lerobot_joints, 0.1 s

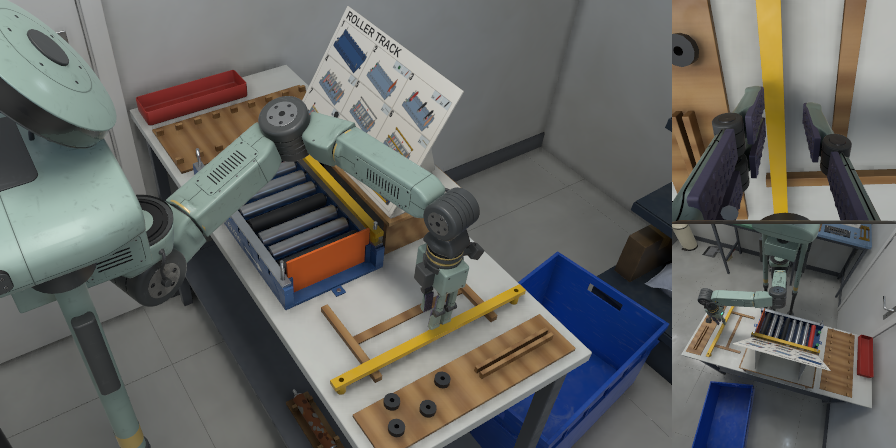R joints -20 110 90 96 70 89 -75, 674 -260 91, 0 1 -100, 3 100 1, 30. Torso joints 617. Base. Camera 86 -857 1076, 38 62 -68, 86 -52 1
{"j1.pos": -19.5, "j2.pos": 109.6, "j3.pos": 89.6, "j4.pos": 96.1, "j5.pos": 70.4, "j6.pos": 88.7, "j7.pos": -74.5, "grip.pos": 25, "t1.pos": 617.2, "forward.pos": 0.0, "left.pos": 0.0, "turn_left.pos": 0.0}

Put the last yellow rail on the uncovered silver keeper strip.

{"j1.pos": -18.6, "j2.pos": 108.2, "j3.pos": 91.4, "j4.pos": 96.3, "j5.pos": 72.1, "j6.pos": 86.4, "j7.pos": -76.8, "grip.pos": 25, "t1.pos": 617.2, "forward.pos": -0.1, "left.pos": 0.1, "turn_left.pos": 0.0}
